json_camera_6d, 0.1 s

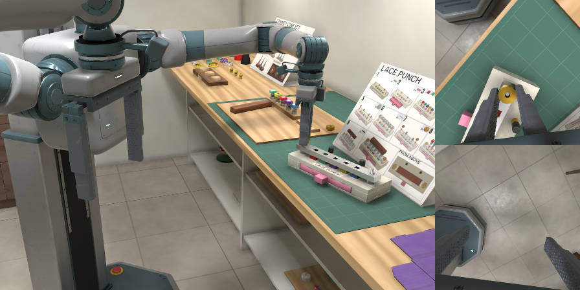R -163 40 704, 0 92 39, -35 37 -86, 128. L 254 -18 1322, -1 92 39, 36 -36 86, 29. Base. Camera 1382, 0 -92 -39
{"right": {"position": [-0.163, 0.040, 0.704], "rotation": [0.937, 0.139, -0.322, -0.351, 0.366, -0.862], "gripper": 0.128}, "left": {"position": [0.254, -0.018, 1.322], "rotation": [-0.933, -0.145, 0.329, 0.360, -0.363, 0.860], "gripper": 0.029}, "base": [0.000, 0.000, 0.000]}

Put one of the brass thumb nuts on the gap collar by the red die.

{"right": {"position": [-0.162, 0.040, 0.704], "rotation": [0.936, 0.138, -0.323, -0.351, 0.365, -0.862], "gripper": 0.128}, "left": {"position": [0.254, -0.017, 1.322], "rotation": [-0.572, -0.316, 0.757, 0.820, -0.215, 0.530], "gripper": 0.000}, "base": [0.000, 0.000, 0.000]}
